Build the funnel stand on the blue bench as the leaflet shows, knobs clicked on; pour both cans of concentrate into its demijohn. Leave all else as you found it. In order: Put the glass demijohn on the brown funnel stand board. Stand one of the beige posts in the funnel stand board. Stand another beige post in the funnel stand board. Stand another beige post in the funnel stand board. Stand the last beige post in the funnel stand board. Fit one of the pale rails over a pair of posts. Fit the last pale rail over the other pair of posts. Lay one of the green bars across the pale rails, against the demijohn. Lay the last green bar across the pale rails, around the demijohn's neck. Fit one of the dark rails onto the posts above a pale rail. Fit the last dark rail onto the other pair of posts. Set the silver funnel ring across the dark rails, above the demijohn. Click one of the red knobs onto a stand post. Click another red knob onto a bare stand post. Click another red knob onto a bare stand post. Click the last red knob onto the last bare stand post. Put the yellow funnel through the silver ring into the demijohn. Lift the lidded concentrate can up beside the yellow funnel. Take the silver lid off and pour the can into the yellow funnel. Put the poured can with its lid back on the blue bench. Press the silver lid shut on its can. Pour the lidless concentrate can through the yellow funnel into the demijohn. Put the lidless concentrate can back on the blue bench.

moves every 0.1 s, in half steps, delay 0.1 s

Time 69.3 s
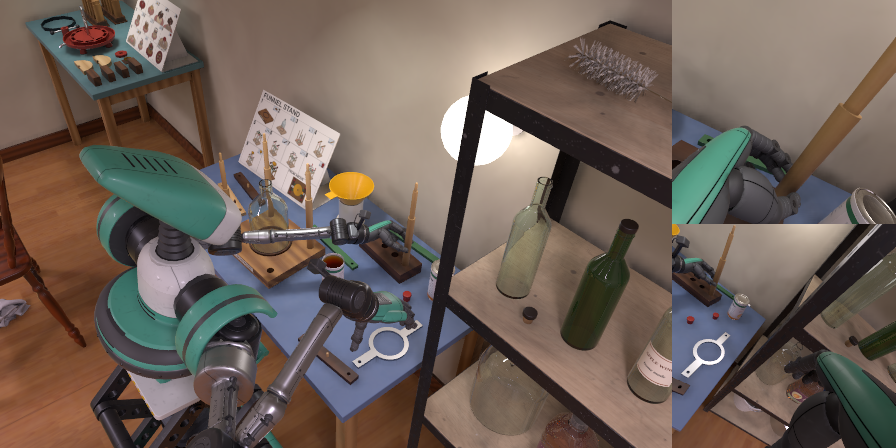C541 R526732433499600499579501561096t515488623i521606624m504606625r487607622l472604602e461710351 L558803573582547467462501407018t515472625i524438626m506438626r490460566l479461560e426775548

Lt501489496i499507498m500505497r500500498l500500498
Lt502480493i498509496m500508496r500500497
Lt502479492i498510496m500509496r500500497l501500497
Lt502479493i498511496m499510496r500500497
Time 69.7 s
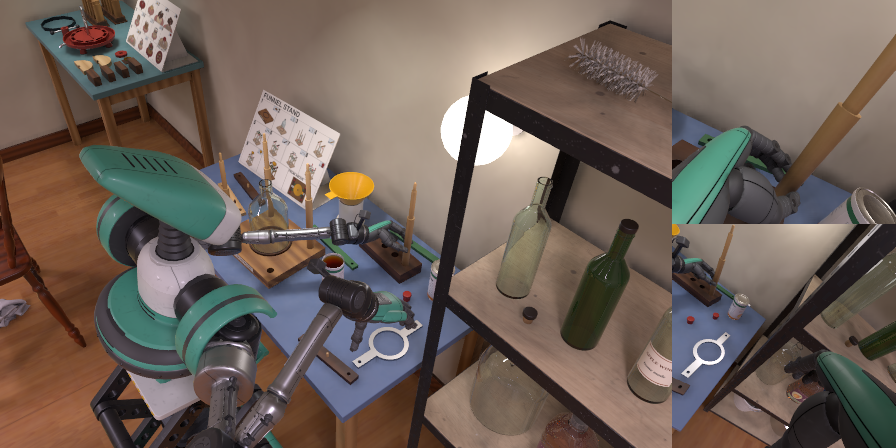C541 R526732433499600499579501561096t515488623i521606624m504606625r487607622l472604602e461710351 L558803573582547467462501407016t515470624i523439625m507438625r490460563l479461557e426775548

Lr500500497l501499497
Lr500500497
Lr500500497l500500498
Lr500499497l500500498
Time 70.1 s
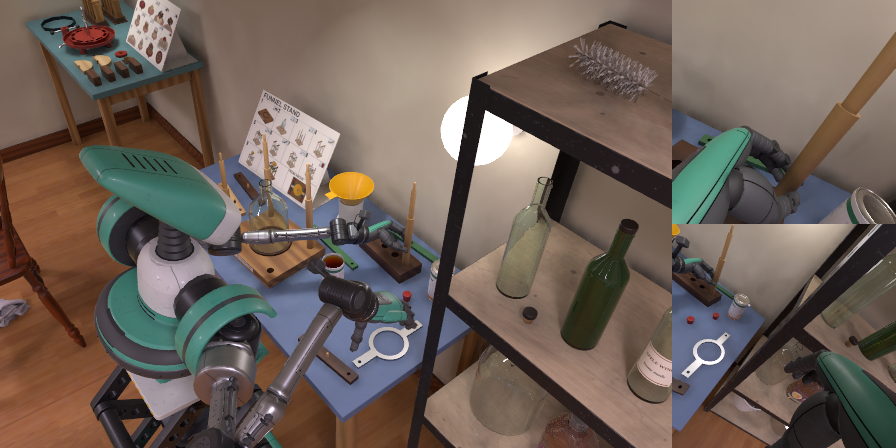C541 R526732433499600499579501561096t515488623i521606624m504606625r487607622l472604602e461710351 L558803573582547467462501407016t515470624i523440625m506439625r490460560l479460554e426775548

hold
L500502500r500499498l500499498
hold
hold
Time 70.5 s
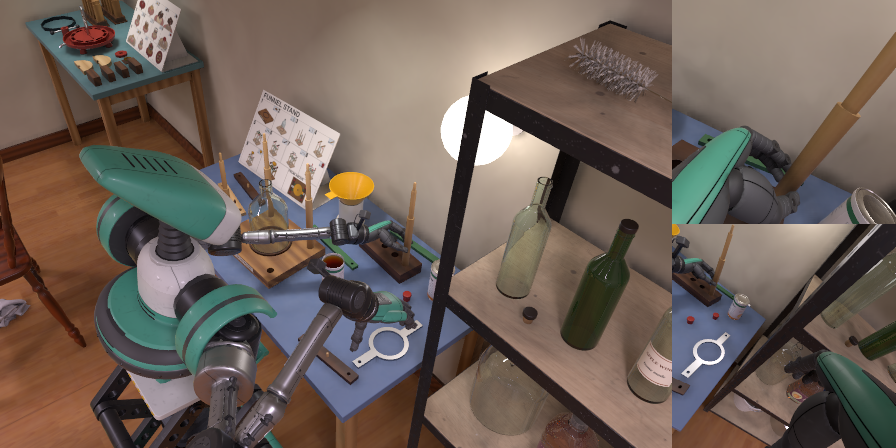C541 R526732433499600499579501561096t515488623i521606624m504606625r487607622l472604602e461710351 L558803573582547467462501407016t515470624i523440625m506439625r490459557l478459552e426775548

L498482499r500499499l500499499
L498462499
L498442499
L493434499r499499499e489490524
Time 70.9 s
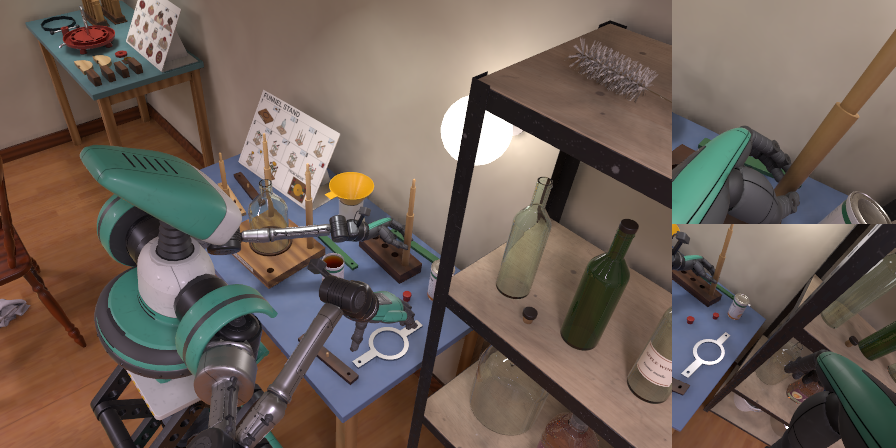C541 R526732433499600499579501561096t515488623i521606624m504606625r487607622l472604602e461710351 L557795573582547467462501407016t514470624i523440625m506439625r490458556l478458551e425774549

L472432501e467496532
L444438500497498500500e443508537
L412458499497496500500
L391478496498496499500
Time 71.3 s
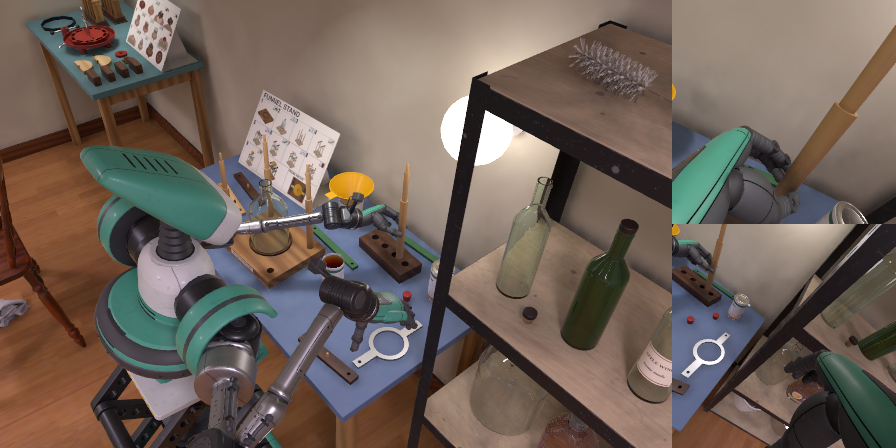C541 R526732433499600500579501561096t515488623i521606624m504606625r487607622l472604602e461710351 L545785572582547468464500407016t515470624i523440625m506439625r490457556l478458551e415776556

L382498491500494500500
L386510487501492498500
L407514486501490498500e409524492
L433512488501492498500
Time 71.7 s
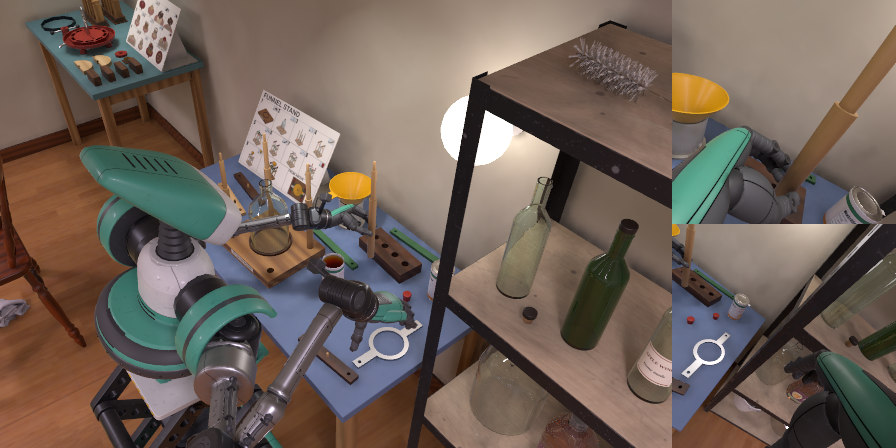C541 R525732433499600500579501561096t515488623i521606624m504606625r487607622l472604602e462710351 L524786570584547474470501405016t515470624i523440625m506439625r490457556l478458551e394783556

L465504493
L487504497
hold
hold
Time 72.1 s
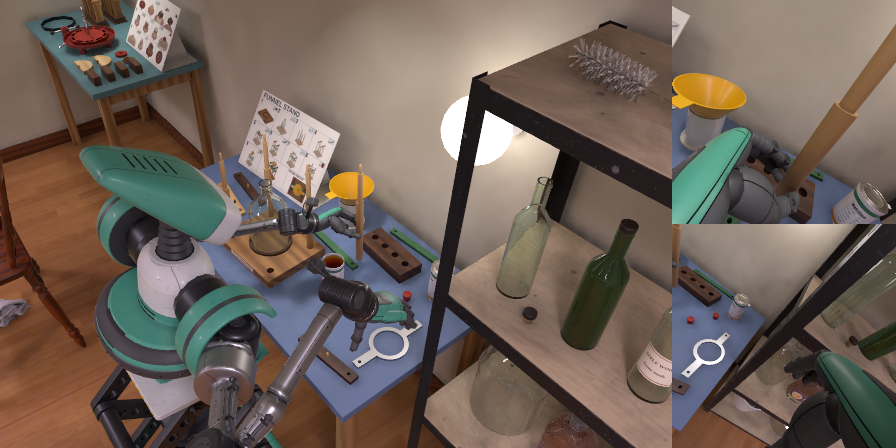C541 R526732433499600499579501561096t515488623i521606624m504606625r487607622l472604602e461710351 L521787570585547475471501404016t515470624i523440625m506439625r490457556l478458551e390783555

hold
R498498499 L497498500
R498488499e500492497 L497488500e503506477
R498474499e502478494 L500470500e510506452
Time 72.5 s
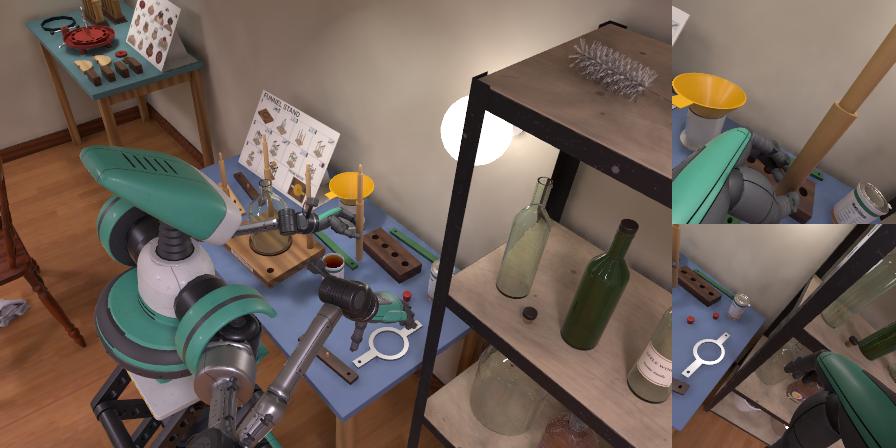C541 R526732433499600499579501561096t515488623i521606624m504606625r487607622l472604602e461710351 L521786570585547475471501404016t515470624i523440625m506439625r490457556l478458551e389784554

R497456498501500498500e505462494 L500452500e515494438
R497446498e508452493 L498442499e517482440
R498444499e509450495 L497442500e518474445
R500450500e509450495 L500450500500498500500e514470453
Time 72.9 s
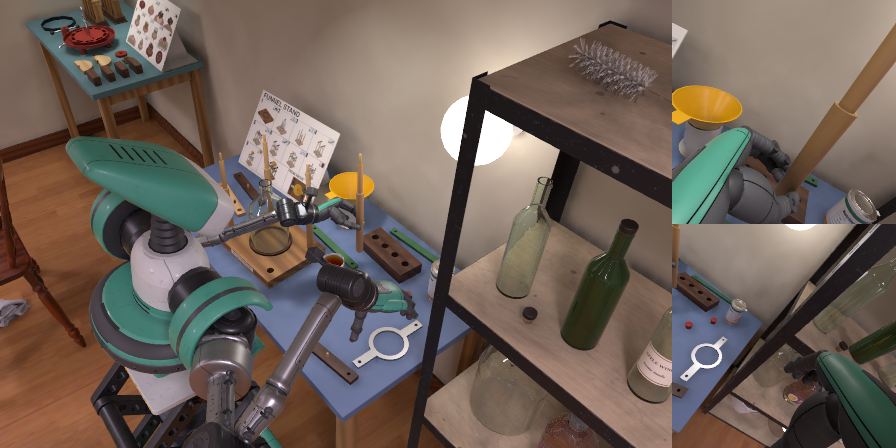C541 R525721433500600500579500561096t515488623i521606624m504606625r487607622l472604602e463701350 L521775569585546474470501404016t515470624i523440625m506439625r490457556l478458551e393781543

R502456501e507450495 L502460501e511466460
R502456501e505450497 L502460501e512464461
R500458500e504450495 L499460502e512464461
R500458500e504450495 L498460499e515464458
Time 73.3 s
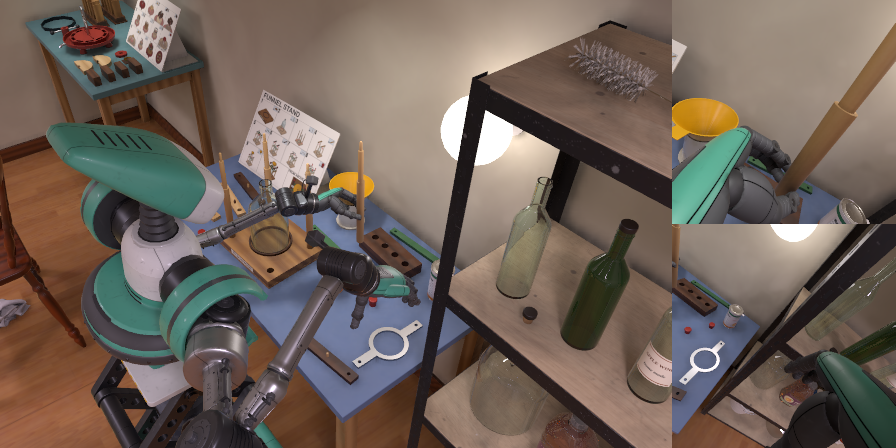C541 R525712433500600500579500561096t515488623i521606624m504606625r487607622l472604602e464691349 L521767570585546475471501404016t515470624i523440625m506439625r490457556l478458551e395774535

R500466503e502448497 L500466500e515464456
R502478501499500502500e500456497 L500480500e515472456
R502494501 L500496500e512488466
Le509500482
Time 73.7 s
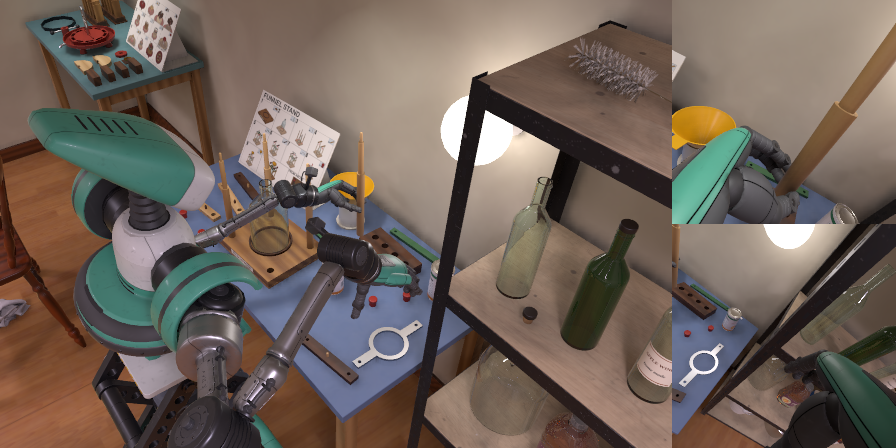C541 R526708433499600499579501561096t515488623i521606624m504606625r487607622l472604602e464683348 L521762570585546475471501404016t515470624i523440625m506439625r490457556l478458551e398768527

hold
hold
hold
L475500496499496502500e476504504
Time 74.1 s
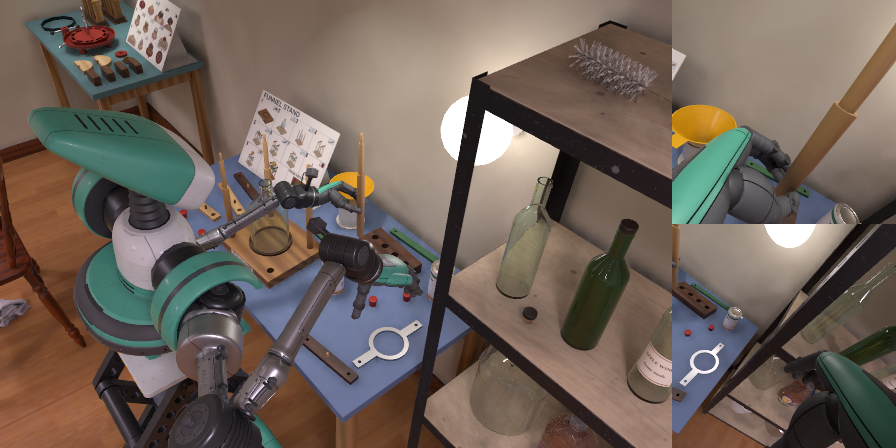C541 R526708433499600499579501561096t515488623i521606624m504606625r487607622l472604602e464683348 L521762570585546475471501404016t515470624i523440625m506439625r490457556l478458551e398769526

L449506493499494502500e445508508
L417512489500490500500e414512499
L399514487500488500500e402514479
L387516485497488500500
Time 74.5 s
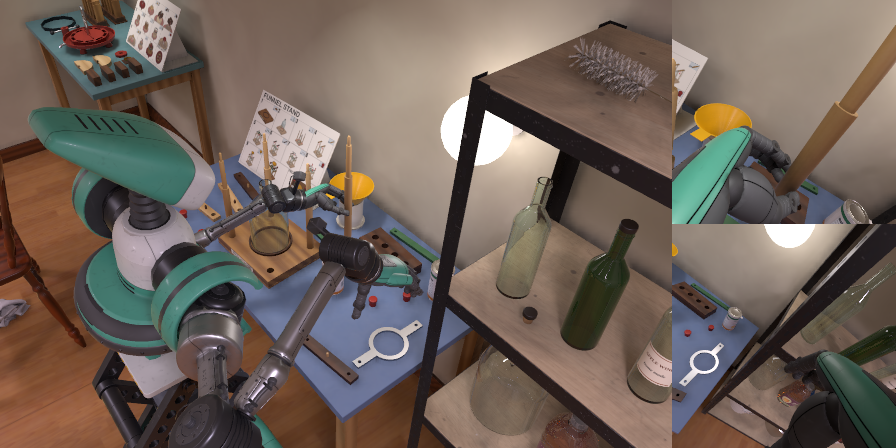C541 R526708434499600499579501561096t515488623i521606624m504606625r487607622l472604602e464683348 L506765568586547480478501403016t515470624i523440625m506439625r490457556l478458551e383771525

L385518488497490500500
L385522491500492500500
L387526492500492500500
L388530493500494500500
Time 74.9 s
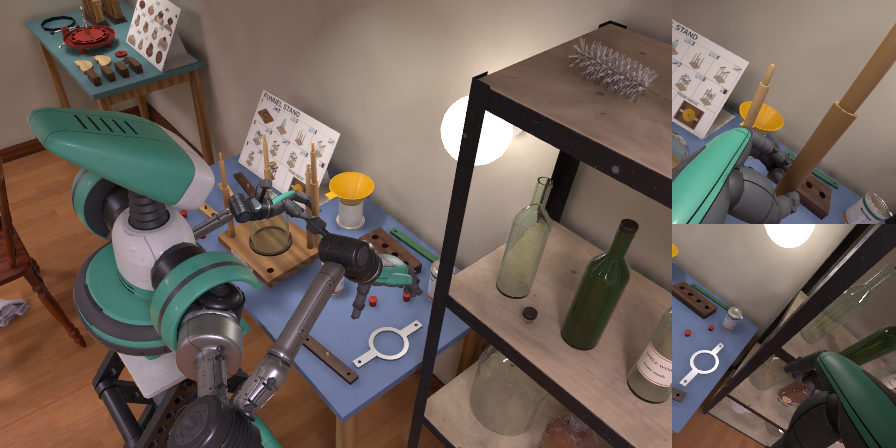C541 R526708433499600499579501561096t515488623i521606624m504606625r487607622l472604602e464683348 L483769566587547486484500401016t515470624i523440625m506439625r490457556l478458551e362770515

L390536495500494500500
L392544494500496500500
L398554494500496500500
L414566496
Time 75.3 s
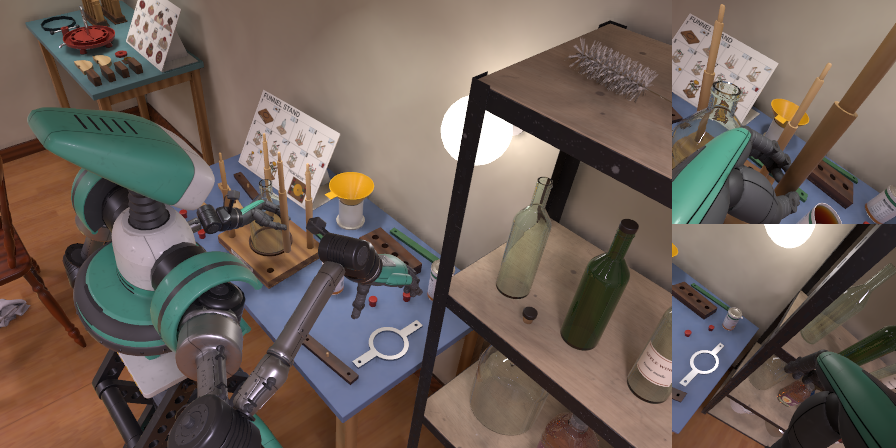C541 R526708433499600499579501561096t515488623i521606624m504606625r487607622l472604602e464683348 L462778565587547489488500401016t515470624i523440625m506439625r490457556l478458551e342762505

L434572497
L461568498
L483554499
L496532499
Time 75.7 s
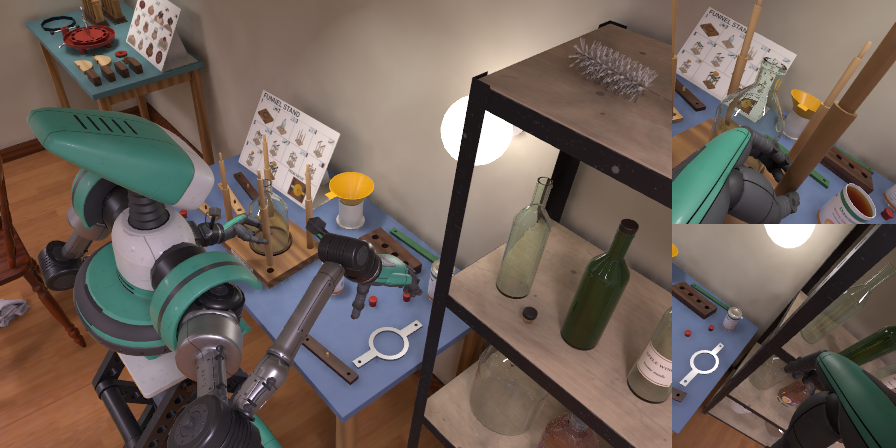C541 R526708433499600499579501561096t515488623i521606624m504606625r487607622l472604602e464683348 L452791565587547489488500401016t515470624i523440625m506439625r490457556l478458551e336757501

Lt501479493i499510497
hold
hold
hold
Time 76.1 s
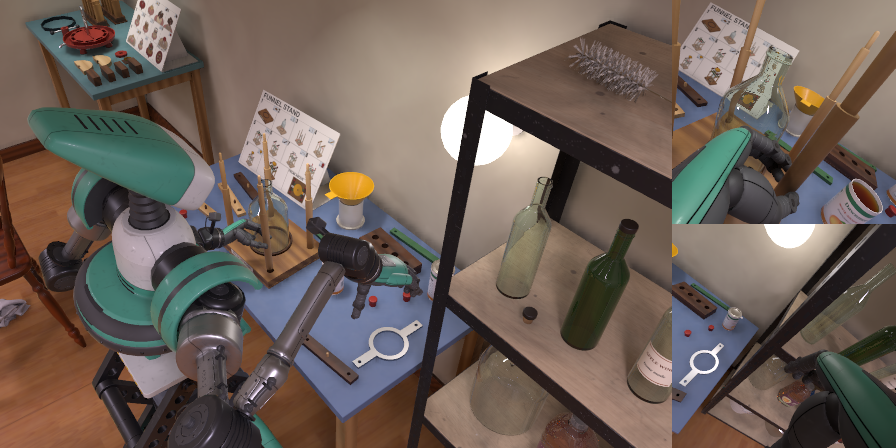C541 R526708433499600499579501561096t515488623i521606624m504606625r487607622l472604602e464683348 L452793564587547489488500401015t514470624i524440625m506439625r490457556l478458551e336758501

L500500500
L500504500
L500508500
L498510499
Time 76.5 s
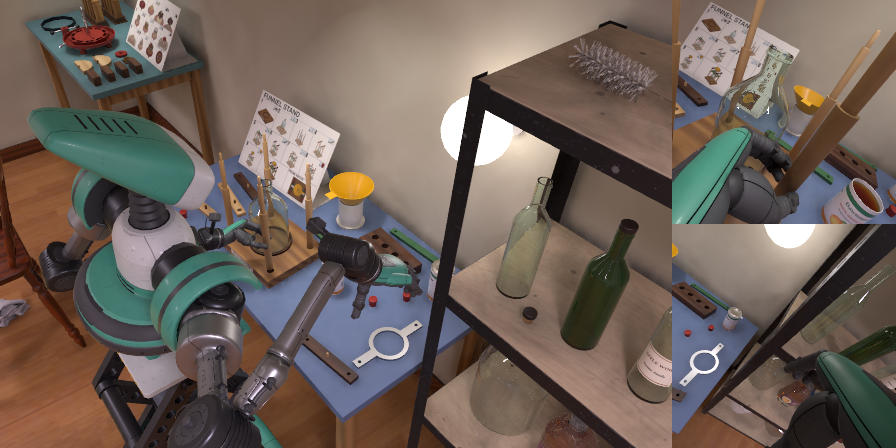C541 R526708433499600499579501561096t515488623i521606624m504606625r487607622l472604602e464683348 L452794565587547489488500401015t514470624i524440625m506439625r490457556l478458551e336758501

L498510499
L498510499
L500508500
L500506500
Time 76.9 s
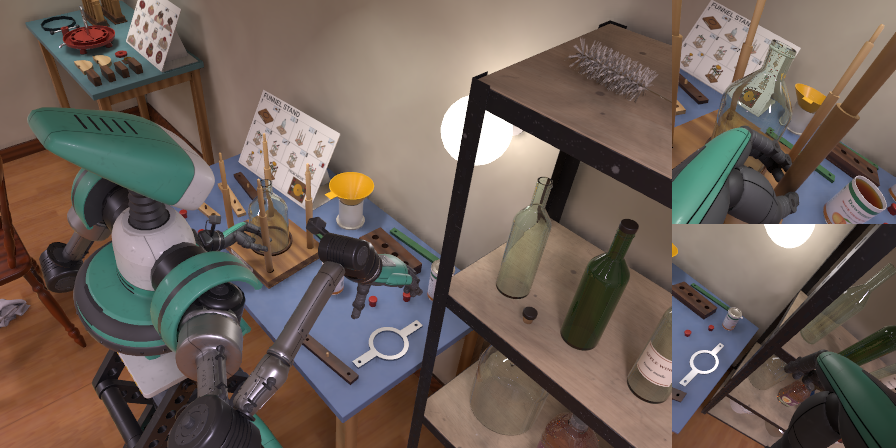C541 R526708433499600499579501561096t515488623i521606624m504606625r487607622l472604602e464683348 L452796564587547489488500401015t514470624i524440625m506439625r490457556l478458551e336758500

L500506500
L500506500
L500500500
hold
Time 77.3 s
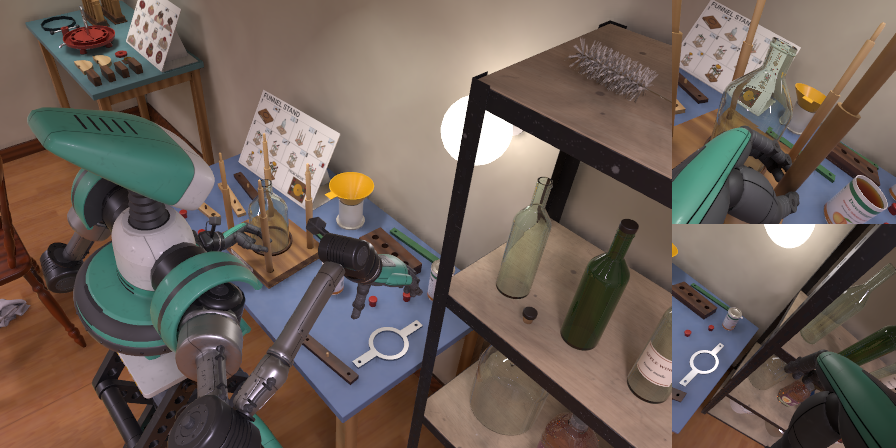C541 R526708433499600499579501561096t515488623i521606624m504606625r487607622l472604602e464683348 L452796564588547490488500401016t514470624i524440625m506439625r490457556l478458551e337758500

hold
Lt503479493
hold
hold
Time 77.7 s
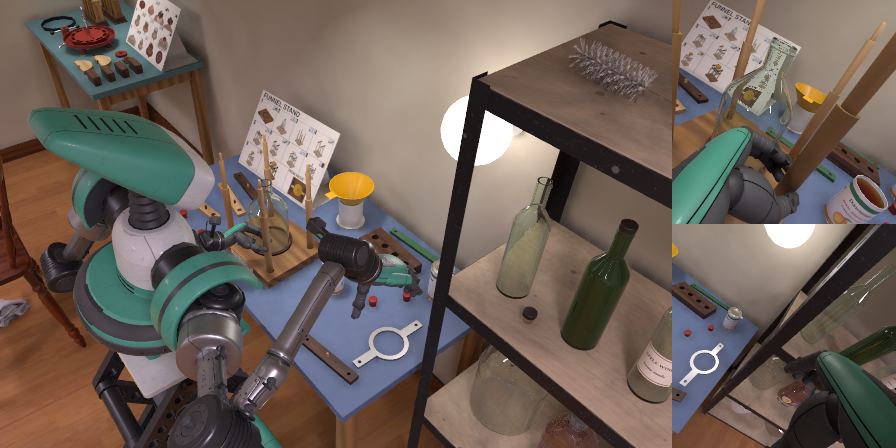C541 R526708433499600499579501561096t515488623i521606624m504606625r487607622l472604602e464683348 L452796564587547490488500401016t514470624i524440625m506439625r490457556l478458551e337758500

L497494500
L493490502
L489490507
L488494509
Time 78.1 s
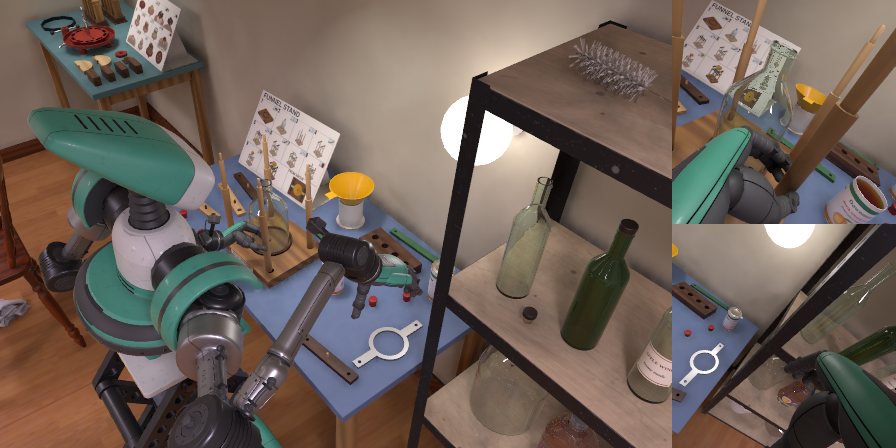C541 R526708433499600499579501561096t515488623i521606624m504606625r487607622l472604602e464683348 L451795565587547489488500401016t514470624i524440625m506439625r490457556l478458551e335757501

L487498510
L487498510
hold
hold
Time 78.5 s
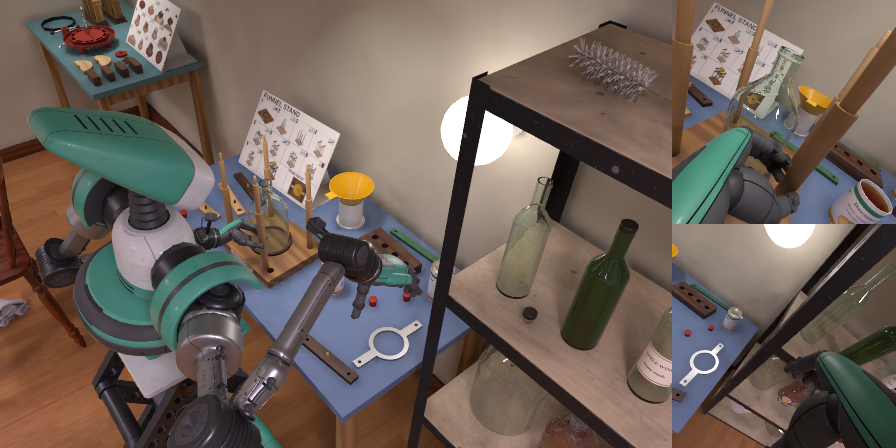C541 R526708433499600499579501561096t515488623i521606624m504606625r487607622l472604602e464683348 L449795567587547490488500401016t514470624i524440625m506439625r490457556l478458551e333756502

hold
L503500500
L506500499
L511502499
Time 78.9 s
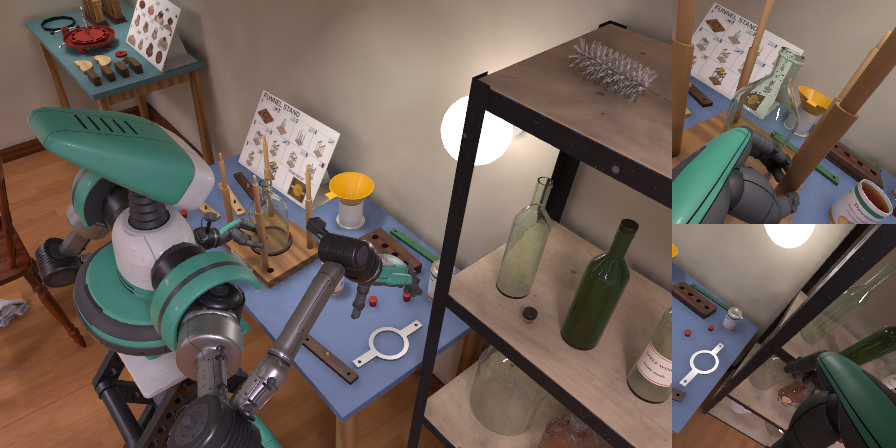C541 R526708433499600499579501561096t515488623i521606624m504606625r487607622l472604602e464683348 L449795567587547490488500401016t514470624i524440625m506439625r490457556l478458551e334756502

L512502497
L512500497
L511500499
L511500499
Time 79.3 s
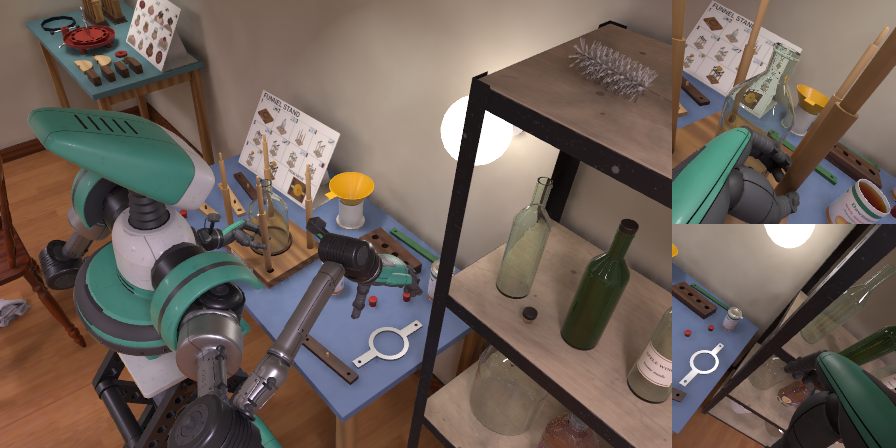C541 R526708433499600499579501561096t515488623i521606624m504606625r487607622l472604602e464683348 L452795566587547489488500401016t514470624i524440625m506439625r490457556l478458551e336758502

L511502499
L511502499
L510502497
L507502498
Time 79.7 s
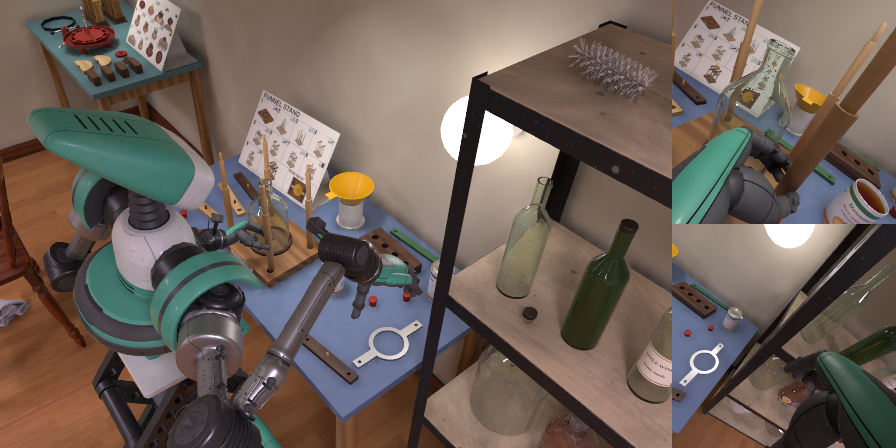C541 R526708433499600499579501561096t515488623i521606624m504606625r487607622l472604602e464683348 L454796566587547489488500401016t514470624i524440625m506439625r490457556l478458551e338759502

L504504498i498511496
L502506501
L502506501
L500510500
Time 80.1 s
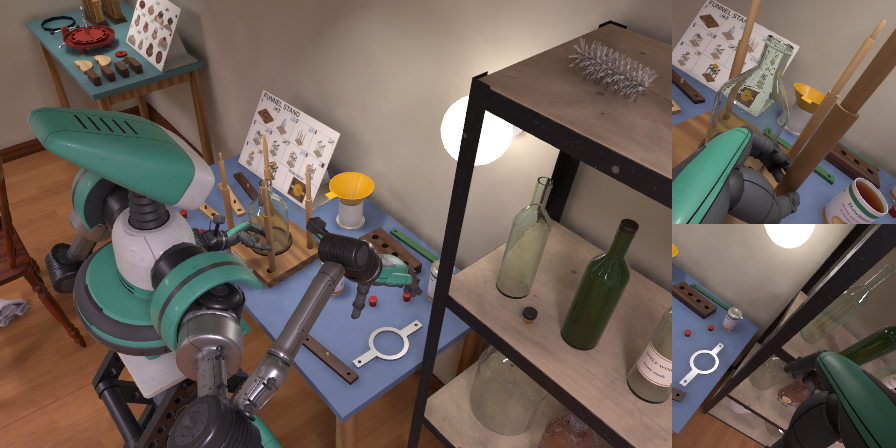C541 R526708433499600499579501561096t515488623i521606624m504606625r487607622l472604602e464683348 L455796566588547490488500401016t515470624i524440625m506439625r490457556l478458551e339760501

L500498500
hold
hold
L500500500
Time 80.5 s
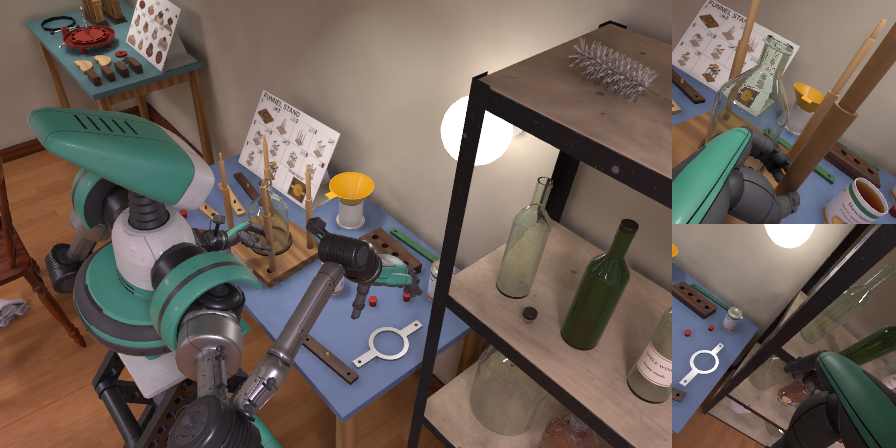C541 R526708433499600499579501561096t515488623i521606624m504606625r487607622l472604602e464683348 L455796566587547489488500401016t515470624i524440625m506439625r490457556l478458551e339760501

hold
hold
L497494500
L494490501
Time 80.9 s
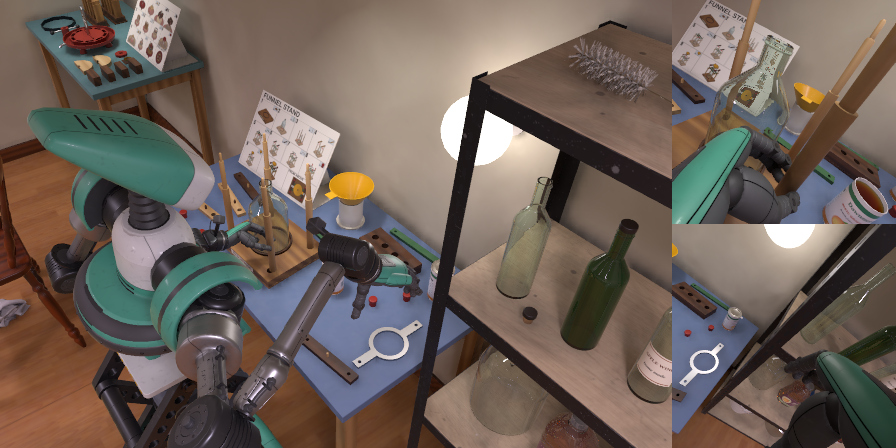C541 R526708433499600499579501561096t515488623i521606624m504606625r487607622l472604602e464683348 L454796566587547489488500401016t515470624i524440625m506439625r490457556l478458551e339760501

L490490500
L488494499
L492496497
L497498498
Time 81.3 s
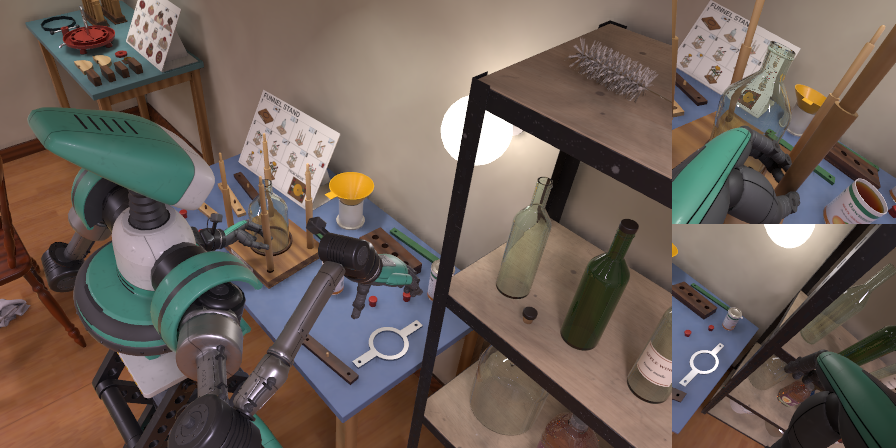C541 R526708433499600499579501561096t515488623i521606624m504606625r487607622l472604602e464683348 L452795565587547489488500401016t515470624i524440625m506439625r490457556l478458551e337758501

hold
hold
hold
L500502500
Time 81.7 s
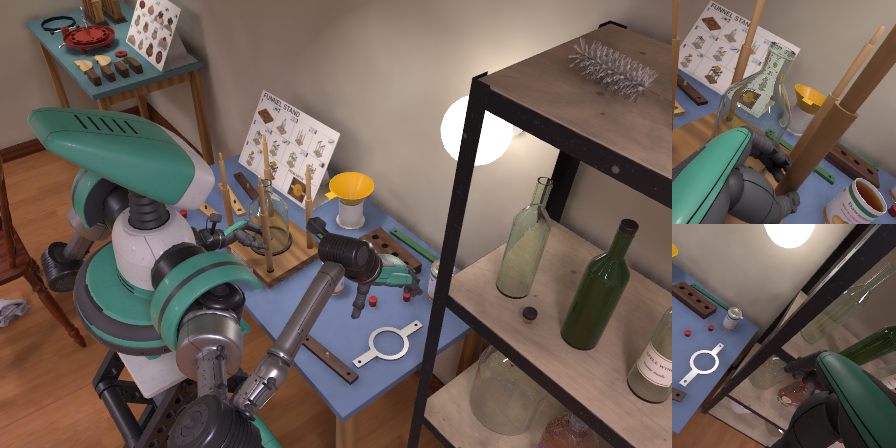C541 R526708433499600499579501561096t515488623i521606624m504606625r487607622l472604602e464683348 L452795565587547489488500401016t515470624i524440625m506439625r490457556l478458551e337758501

L499506502
L499508502
L500508503
L500508500
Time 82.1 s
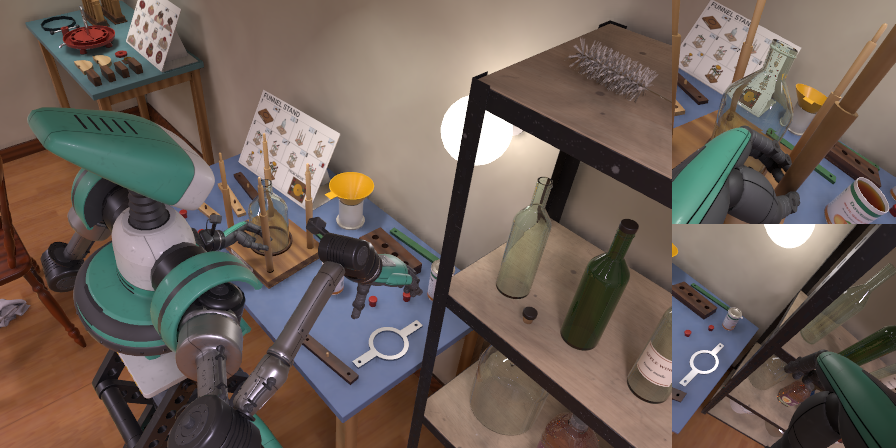C541 R526708433499600499579501561096t515488623i521606624m504606625r487607622l472604602e464683348 L452796566587547489488500401016t515470624i524440625m506439625r490457556l478458551e337758501

L500508500
L500508500
L500506500
L501508498
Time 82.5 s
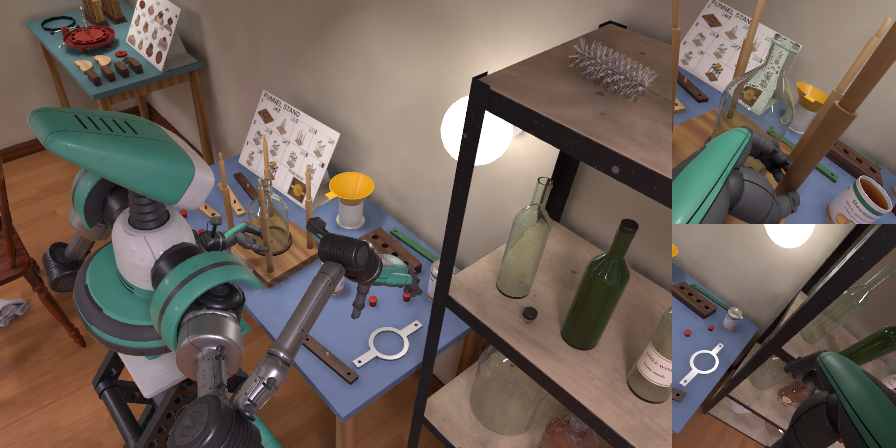C541 R526708433499600499579501561096t515488623i521606624m504606625r487607622l472604602e464683348 L452798566588547489488500401016t515470624i524440625m506439625r490457556l478458551e337759501

L501510498
L500510500502500501500
L500510500
L501510498
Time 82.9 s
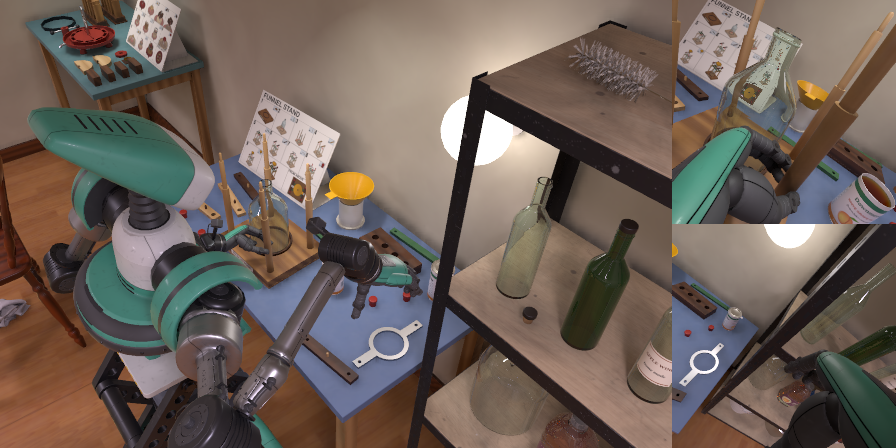C541 R526708433499600499579501561096t515488623i521606624m504606625r487607622l472604602e464683348 L452800565587548490488500401016t515470624i524440625m506439625r490457556l478458551e338759501

L501512498502500501500
L500512500
L500512500
L501508498
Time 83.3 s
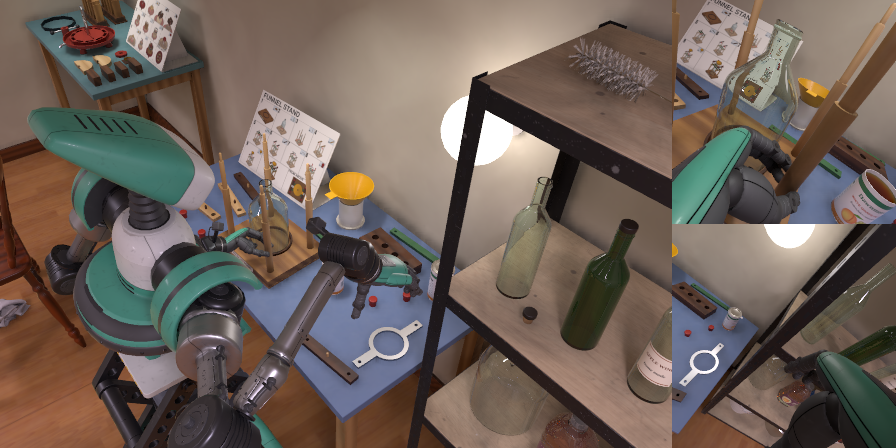C541 R526708433499600499579501561096t515488623i521606624m504606625r487607622l472604602e464683348 L453803565587548490488501401016t515470624i524440625m506439625r490457556l478458551e339760500

hold
L500498500
hold
hold
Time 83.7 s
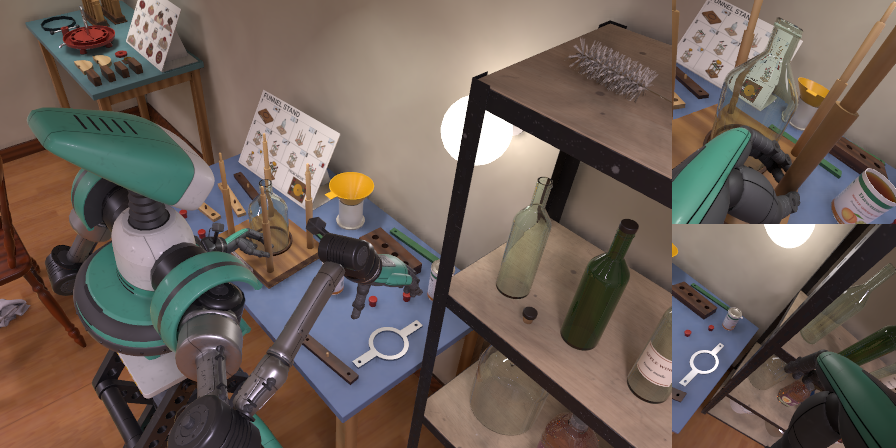C541 R526708433499600499579501561096t515488623i521606624m504606625r487607622l472604602e464683348 L453803565587548490488501401016t515470624i524440625m506439625r490457556l478458551e339760500

L500500500
hold
hold
Lt501487497i499507498m500506498
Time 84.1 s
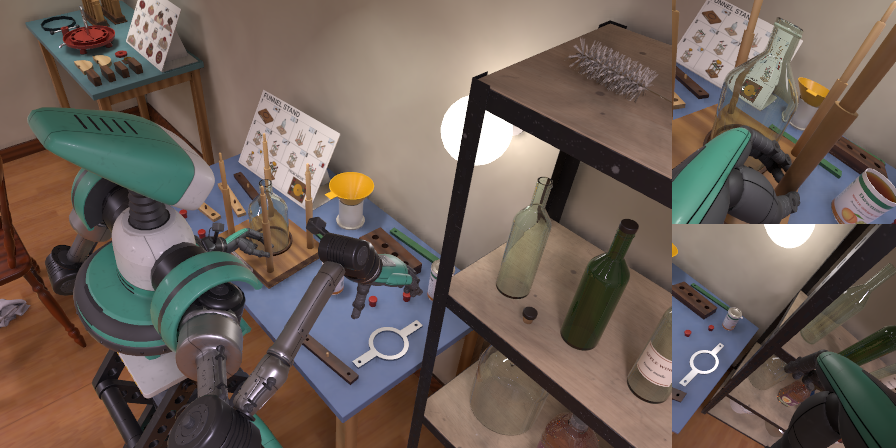C541 R526708433499600499579501561096t515488623i521606624m504606625r487607622l472604602e464683348 L453803565587548490488501401016t515470624i524440625m506439625r490457556l478458551e339760500

L500498500t500498500i500501500m500501500
Lt500501500i500499500m500499500
Lt500501500i500499500m500498500
Lt500501500i500498500m500498500
